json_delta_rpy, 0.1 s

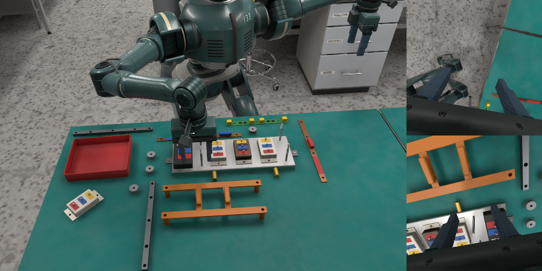R 515 -301 108, 1 0 -100, -36 -93 0, 57. L 362 339 207, 0 -3 -100, 92 -38 1, 80. Base. Camera 1143 -520 780, -69 27 -67, 40 92 -4

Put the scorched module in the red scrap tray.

{"right": {"position": {"x": -4.9, "y": 22.6, "z": 5.3}}}
